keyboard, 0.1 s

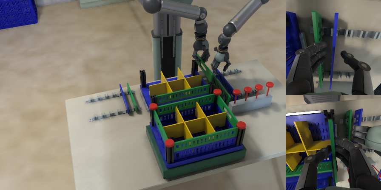R 298 1101 1607, 7 100 3, 97 -7 25, 2, tips 0 -11 144, 23 8 146, 0 8 146, -23 8 146. L 441 1226 1655, 0 100 0, 97 0 25, 39, tips 0 29 145, 23 -27 147, 0 -28 147, -23 -28 146. Base. Camera 1314, -4 65 76, 100 6 0

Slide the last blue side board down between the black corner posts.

R> f2 x2 L> x1
